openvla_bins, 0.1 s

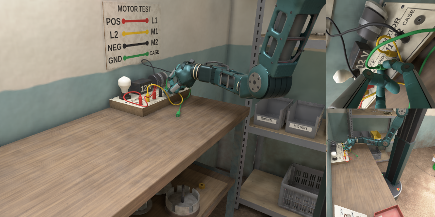R 15 -80 1107, -65 43 63, 49 87 -9, 21, tips 0 30 106, 12 7 150, -11 6 149. Base. Camera 359, 1 -94 -34

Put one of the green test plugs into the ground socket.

128 127 128 128 128 128 11 128 128 128 128 128 128 128 128 128 128 128 128
